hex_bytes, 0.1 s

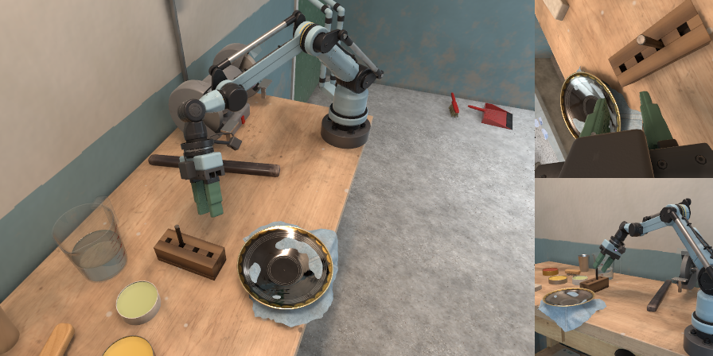R -131 585 527, 14 83 -53, -67 48 57, 40. Camera 713, -1 68 73, 100 1 0

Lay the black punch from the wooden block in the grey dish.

84C81D7EB73486B7D9943
